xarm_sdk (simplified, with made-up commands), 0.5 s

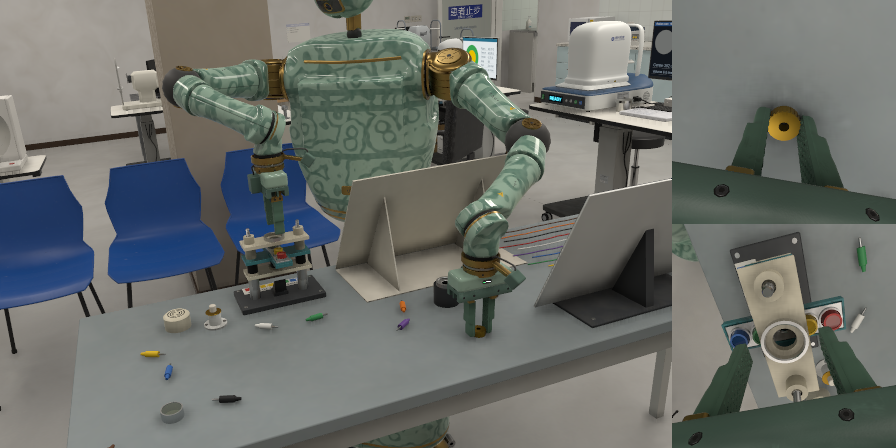R 477 -70 178, 1 0 -100, 78 63 1, 60. L 544 368 16, 0 -1 -100, 60 -80 1, 25. Base. Camera 1560 471 603, -88 -33 -34, -32 94 -7
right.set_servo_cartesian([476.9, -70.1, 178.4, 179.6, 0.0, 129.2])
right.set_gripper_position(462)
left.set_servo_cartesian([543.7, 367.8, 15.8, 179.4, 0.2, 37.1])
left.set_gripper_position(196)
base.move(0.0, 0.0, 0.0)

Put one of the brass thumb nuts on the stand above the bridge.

right.set_servo_cartesian([496.9, -148.3, 207.5, 179.6, 0.0, 108.5])
left.set_servo_cartesian([533.8, 330.2, 93.5, 179.3, 0.0, 54.9])
left.set_gripper_position(5)
base.move(0.0, 0.1, 0.0)
